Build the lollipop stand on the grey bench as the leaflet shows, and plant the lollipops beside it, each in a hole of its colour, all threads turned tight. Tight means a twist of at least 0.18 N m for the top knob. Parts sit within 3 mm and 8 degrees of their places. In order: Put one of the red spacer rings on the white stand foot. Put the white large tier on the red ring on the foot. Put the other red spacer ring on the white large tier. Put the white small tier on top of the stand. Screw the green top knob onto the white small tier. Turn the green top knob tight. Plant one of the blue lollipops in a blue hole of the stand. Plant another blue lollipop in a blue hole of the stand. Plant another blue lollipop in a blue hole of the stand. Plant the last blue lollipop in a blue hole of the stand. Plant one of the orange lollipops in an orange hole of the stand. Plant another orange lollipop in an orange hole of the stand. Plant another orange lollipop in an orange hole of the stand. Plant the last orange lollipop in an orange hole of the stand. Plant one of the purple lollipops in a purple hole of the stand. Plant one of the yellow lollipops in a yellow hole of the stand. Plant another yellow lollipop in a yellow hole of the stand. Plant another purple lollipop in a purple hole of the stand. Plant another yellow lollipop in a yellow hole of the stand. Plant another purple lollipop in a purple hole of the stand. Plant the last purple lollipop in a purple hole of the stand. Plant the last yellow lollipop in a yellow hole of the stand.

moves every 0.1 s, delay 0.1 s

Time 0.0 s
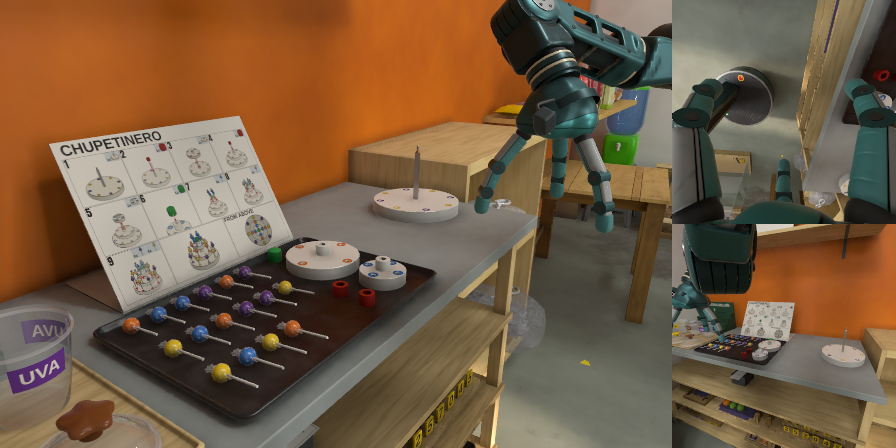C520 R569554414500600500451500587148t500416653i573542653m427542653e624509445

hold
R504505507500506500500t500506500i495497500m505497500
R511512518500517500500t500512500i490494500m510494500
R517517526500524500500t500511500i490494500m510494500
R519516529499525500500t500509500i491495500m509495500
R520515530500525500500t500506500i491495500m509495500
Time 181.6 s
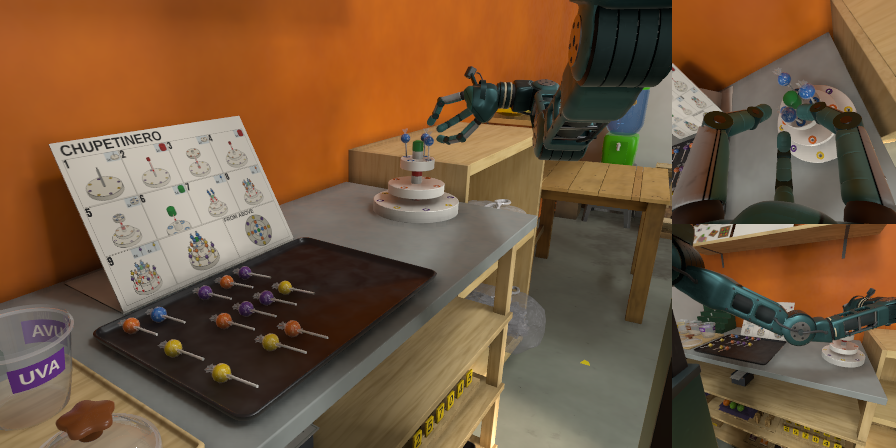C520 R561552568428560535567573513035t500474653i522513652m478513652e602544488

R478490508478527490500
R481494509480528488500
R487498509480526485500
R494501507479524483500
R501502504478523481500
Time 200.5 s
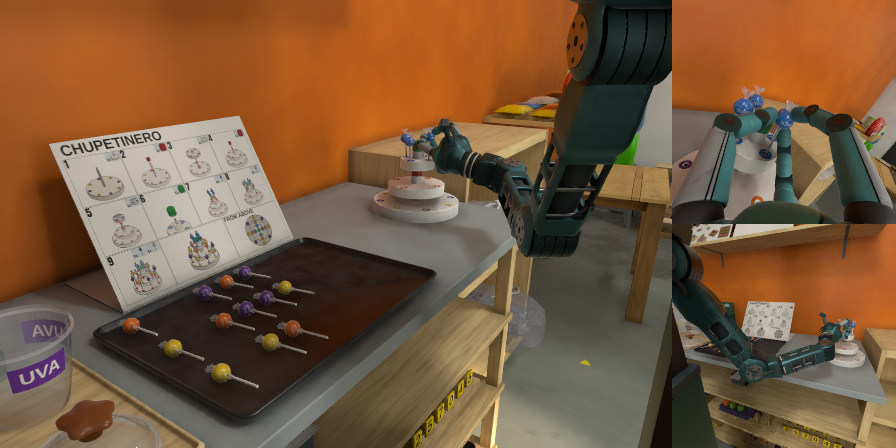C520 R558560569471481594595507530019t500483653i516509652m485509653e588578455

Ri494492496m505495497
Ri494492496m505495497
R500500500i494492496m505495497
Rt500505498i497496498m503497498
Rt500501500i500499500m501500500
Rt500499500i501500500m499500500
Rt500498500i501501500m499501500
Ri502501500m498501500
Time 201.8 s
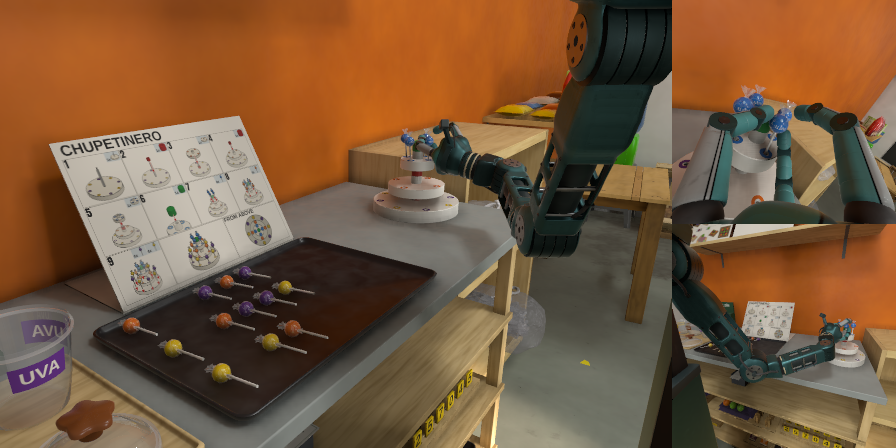C520 R558560569471481594595507530029t500477653i520511652m481511653e588578455

R500502499499500500500t500500499
R501505497496500499500
R502506491494499498500
R502503481494498498500
R496502470493496496500i501500500
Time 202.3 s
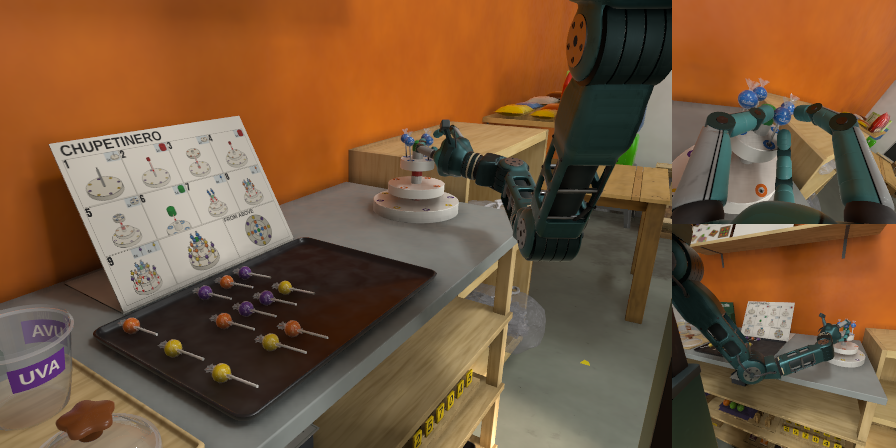C520 R558562567470488595595507531028t500477652i519511652m480511653e588579453

R483501461489492494500
R472502458485490492500
R465503460484490492500
R462504462485490492500
R460504463486490492500
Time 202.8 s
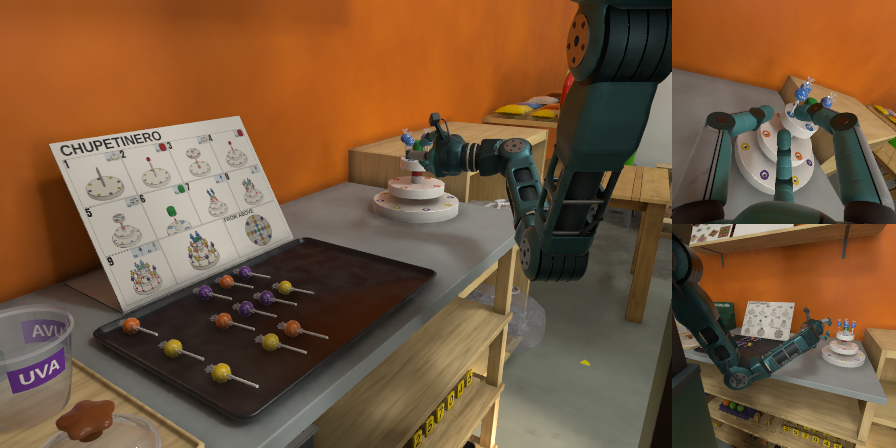C520 R545564546456514589590504543029t500477652i520511652m480511653e586584443

R459503464487491493500
R459503465487491493500
R458503465487491493500
R458503466487492493500
R458503466487492494500
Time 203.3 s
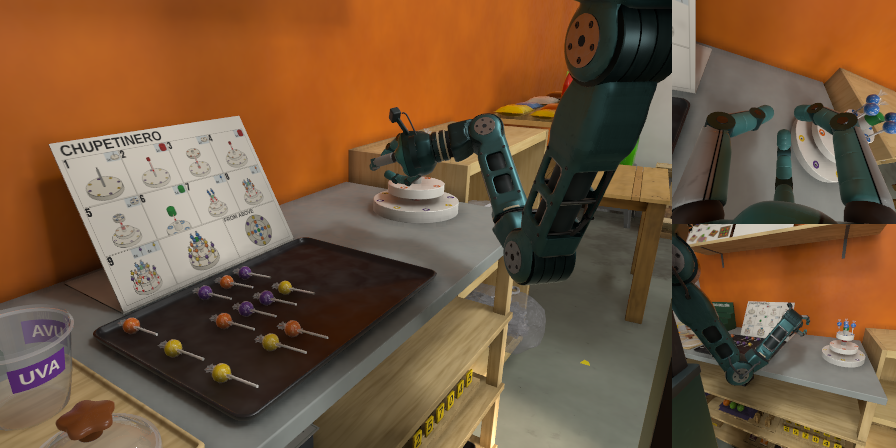C520 R523567526447541574582504556029t500477652i520511652m480511653e580584442

R458503465488492494500
R458503465488493493500
R459503465488493493500
R459503465488493493500
R459504464488493493500
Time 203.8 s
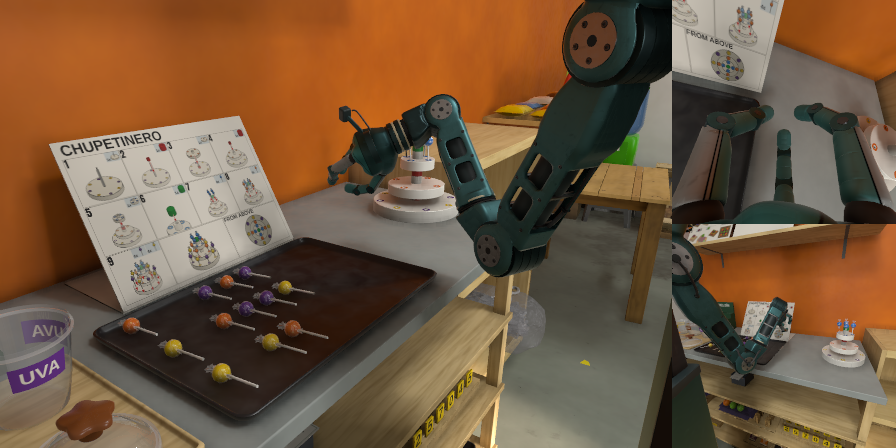C520 R500569507445563555575508565029t500477652i520511652m480511653e569581445

R459503464488494493500
R459502463489494493500
R460501463489495493500
R461501463489495493500
R461501462489495492500
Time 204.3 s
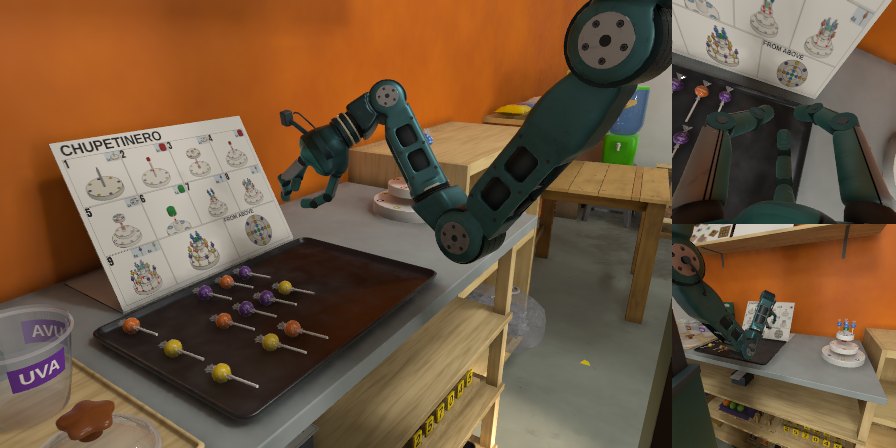C520 R478571486451580535570512570029t500477652i520511652m480511653e553575447

R461501461489496492500
R461501461489496492500
R462500461489496492500
R463500460489496492500
R463500460490497493500
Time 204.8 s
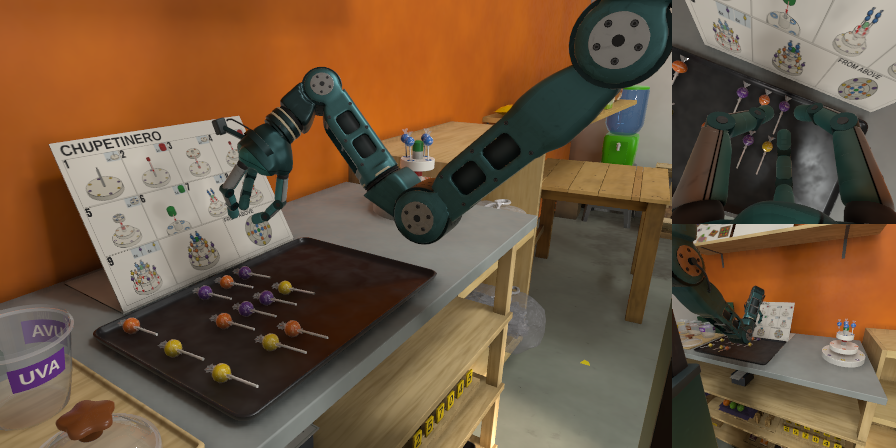C520 R459572467462591516567516572029t500477652i520511652m480511653e536566444

R463500460490497493500
R463500460490497492500
R463500460490497493500
R463500459490498494500
R465500460491498494500
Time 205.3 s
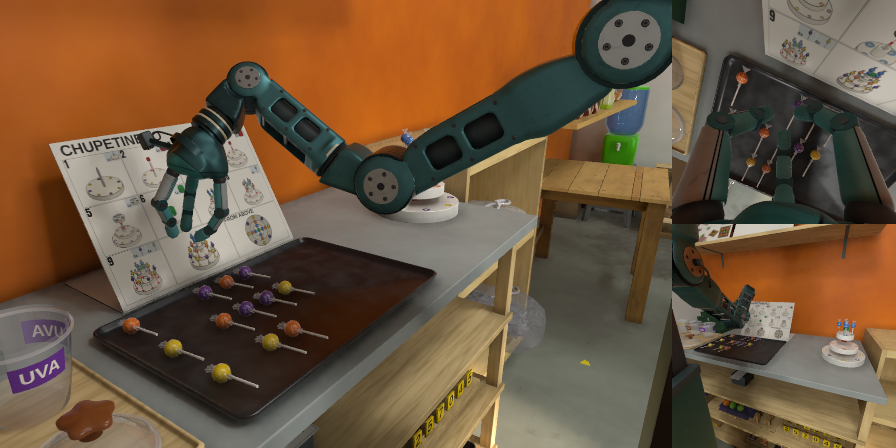C520 R438573442477597494566520573029t500477652i520511652m480511653e519552439

R469500463491498495500
R475500469493499497500
R483500479495500499500
R490499488497500500500
hold
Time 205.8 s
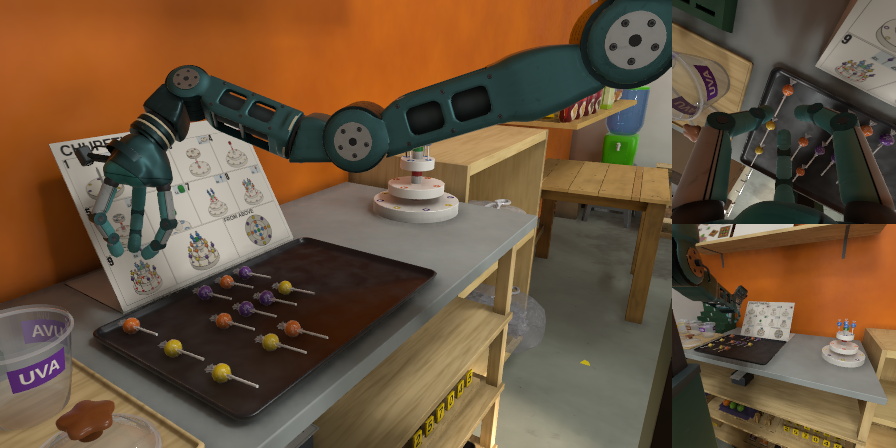C520 R425573425486597481566523571029t500477652i520511652m480511653e508534433

hold
hold
hold
hold
R500504500e500506500
R500512500e500513500
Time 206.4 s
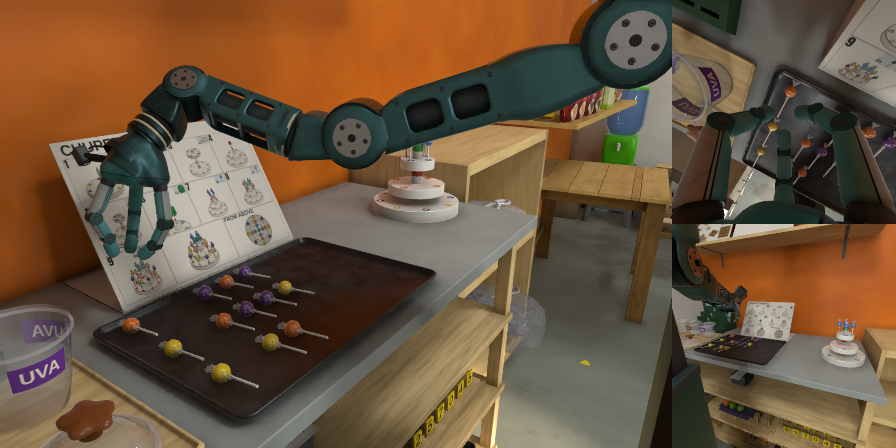C520 R424573424485597481566524571029t500477652i520511652m480511653e507533433

R500520500e500520500
R500525500e500523500
R500527500e501524500
R500525500e500522500
R500521500e500521500
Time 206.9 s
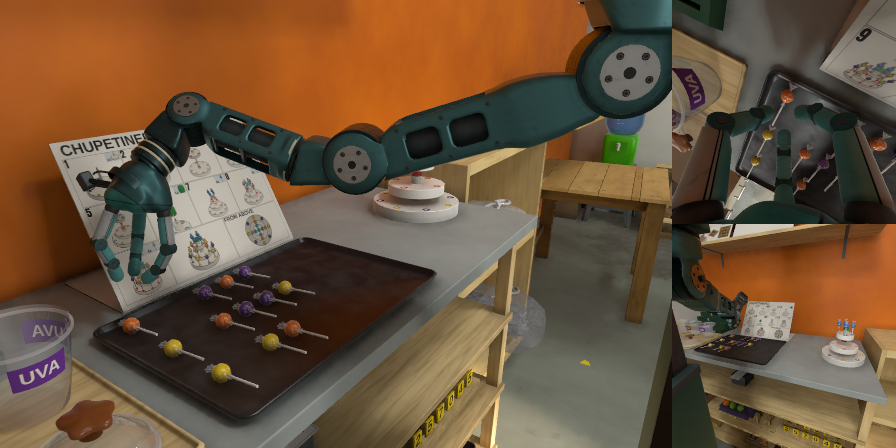C520 R424582424485597481566524571029t500477652i520511652m480511653e508543433

R500515500e499520500
hold
hold
hold
hold
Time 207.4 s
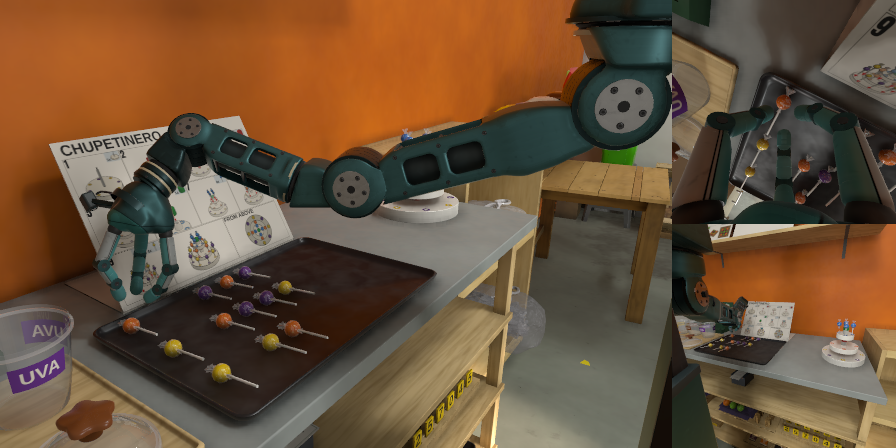C520 R424590424485597481566524571029t500477652i520511652m480511653e507551433

hold
R498512497500501500500
R496523494
R496526494
R497521495
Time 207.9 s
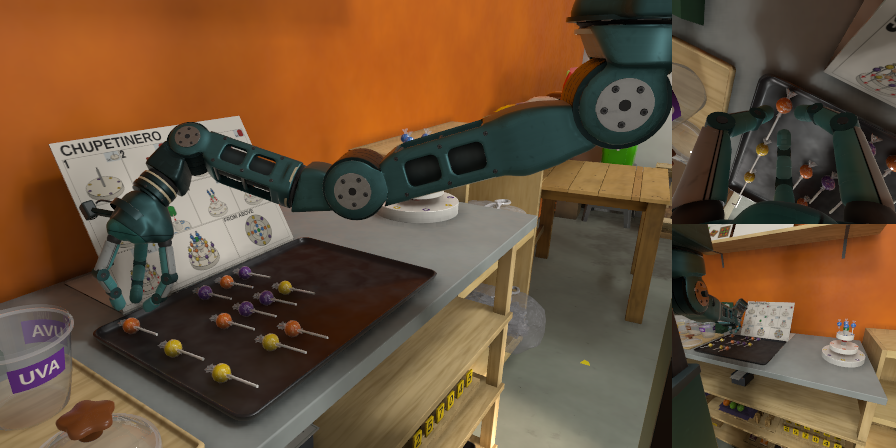C520 R424595423485597481567524571029t500477652i520511652m480511653e508551432

R498515497
R498509499
R499504500
hold
hold
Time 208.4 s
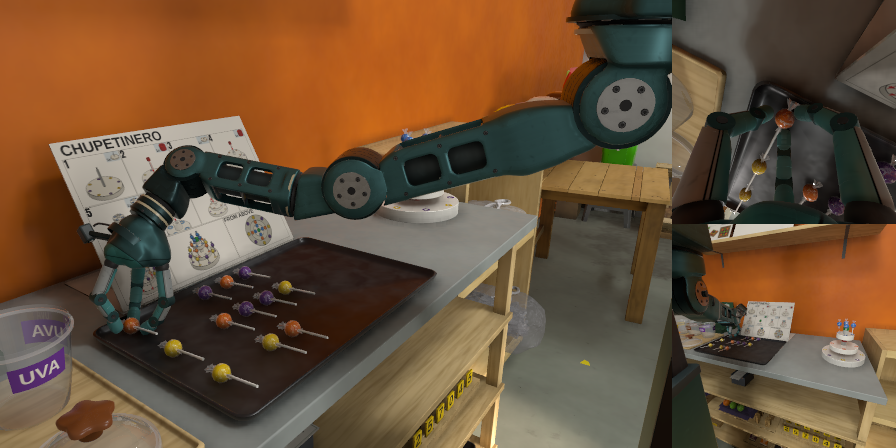C520 R422602422485597481567524571029t500477652i520511652m480511653e507551431

Rt500502500i498499500m503498500
Rt500508500i493496500m505497500
Rt500510500i494497500
Rt500505500m505497499
Rt500502499i497498499m503498499
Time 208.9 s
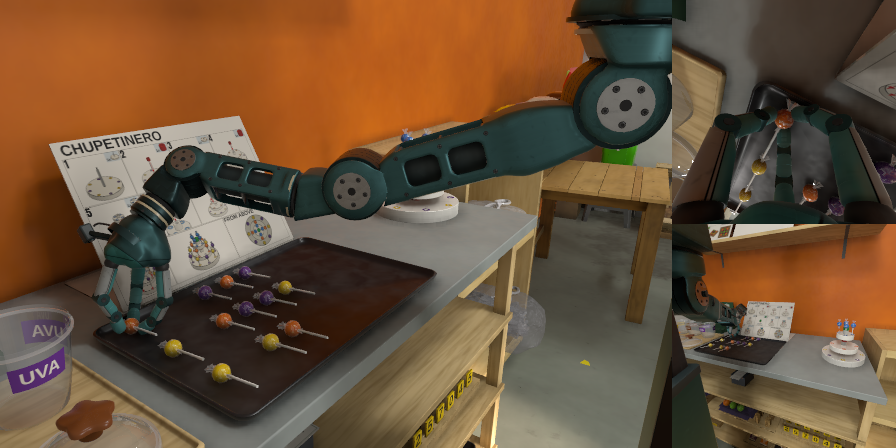C520 R422602422485597481567524571021t500482654i517510653m484509653e507551431

Rt500505497i493496496m507496496
Rt500509495i489494494m510494494
Rt500510495i488493493m511494494
Ri489493494
Rt500507497i492495496m507496497
hold
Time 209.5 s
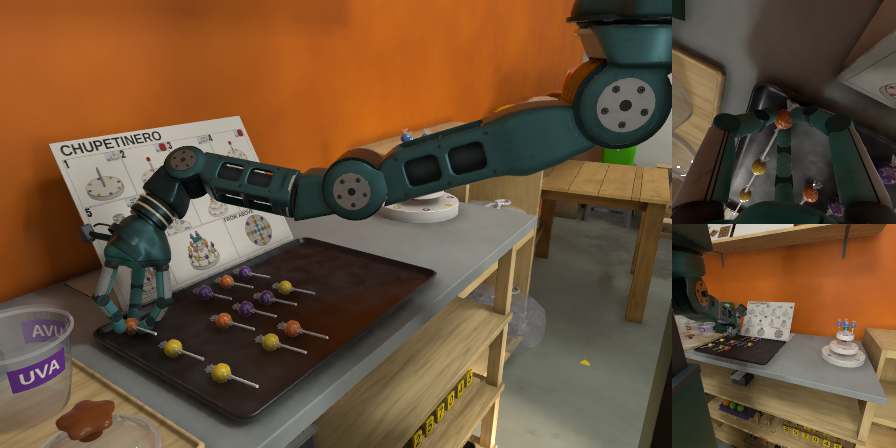C520 R422602422485597481567524571018t500482652i515509652m485508652e507551431

hold
R500498500i493495496m507496497
R500492500e500492499
R500483500e500483499
R500476500e500478499
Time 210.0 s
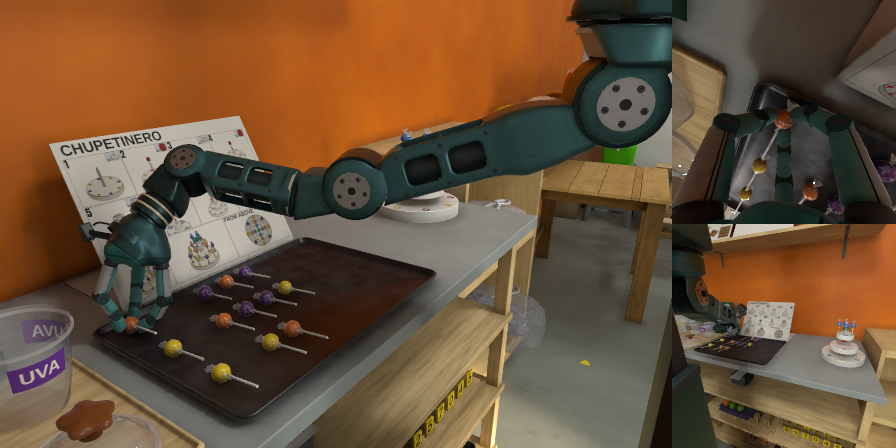C520 R422601422485597481567524571019t500482653i516509652m485509652e507550431

R501473500e500478500
R500474500e500478500
R500478500e500479500
R500483499e500479499
R500489500i493494497e500482499
